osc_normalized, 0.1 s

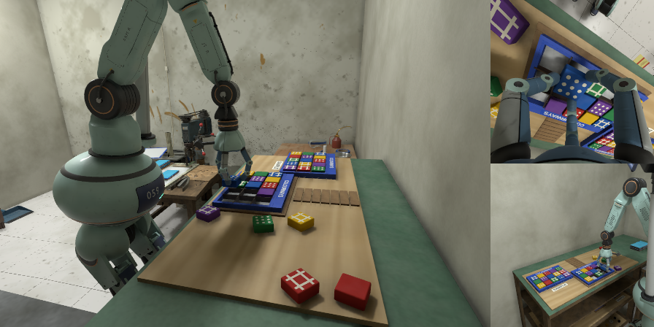R 328 35 79, 0 0 -100, 2 100 0, 48, tips 0 -30 145, 29 15 146, -29 16 146. Base. Camera 600 -721 366, -27 92 -29, 96 27 -5

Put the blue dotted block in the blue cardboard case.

[0.000, 0.005, -0.037, -0.006, 0.000, 0.006, 0.54, 0.000, 0.000, 0.000, 0.000, 0.000, 0.000, 0.000, 0.000, 0.000, 0.000, 0.000, 0.000]
